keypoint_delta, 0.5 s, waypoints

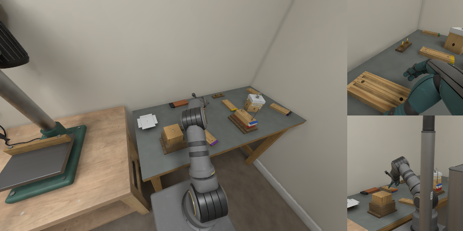R 216 583 730, -24 80 55, 92 0 40, 72, tips 13 -3 104, 18 82 105, 4 82 105. Base. Camera 631, 0 69 72, 100 0 0

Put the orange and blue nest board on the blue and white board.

R496533509497501498505500501t500500500i500500500m500500500 B500501500
